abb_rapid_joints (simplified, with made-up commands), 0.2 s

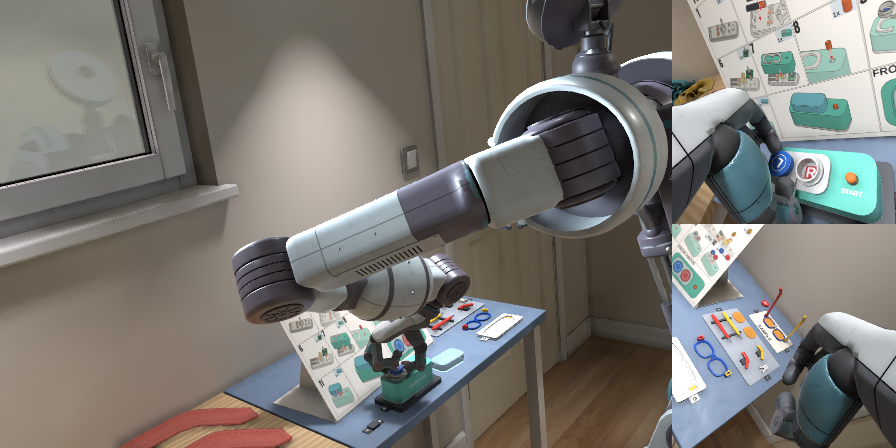R joints 8 44 26 120 66 -87 -19, 505 -473 225, 0 0 -100, 88 48 0, 2, tips 24 42 133, 27 75 135, 9 54 93. L joints 86 40 -113 130 28 -102 135, 479 132 66, 2 2 -100, -80 -60 -3, 19, tips 24 -31 133, 25 -86 135, 9 -54 93. Torso joints 532. Base. Camera -361 1078 740, 69 -68 -24, -72 -68 -14
T_ROB_R: MoveAbsJ [7.8,44.5,25.8,120.5,66.3,-86.8,-19.2], v10, fine, tool0;
T_ROB_R: g_MoveTo 2.4;
T_ROB_R: Set_thumb [24.0,41.8,133.5];
T_ROB_R: Set_index [26.6,74.9,135.5];
T_ROB_R: Set_middle [8.6,54.3,93.1];
T_ROB_L: MoveAbsJ [85.9,40.1,-112.9,129.6,28.2,-102.0,135.4], v10, fine, tool0;
T_ROB_L: g_MoveTo 18.8;
T_ROB_L: Set_thumb [24.1,-30.5,133.2];
T_ROB_L: Set_index [25.2,-85.5,135.3];
T_ROB_L: Set_middle [8.6,-54.0,92.7];
Set_torso [532.4];
Set_base [0.0,0.0,0.0];

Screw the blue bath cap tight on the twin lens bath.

T_ROB_R: g_MoveTo 2.6;
T_ROB_R: Set_thumb [24.0,41.9,133.5];
T_ROB_R: Set_index [26.1,74.6,135.7];
T_ROB_R: Set_middle [8.6,54.4,93.2];
T_ROB_L: MoveAbsJ [86.0,40.1,-113.0,129.6,28.1,-101.9,135.2], v10, fine, tool0;
T_ROB_L: g_MoveTo 12.2;
T_ROB_L: Set_thumb [24.1,-35.0,133.2];
T_ROB_L: Set_index [25.8,-83.3,135.3];
T_ROB_L: Set_middle [8.7,-54.0,92.8];
Set_base [0.1,0.1,0.0];
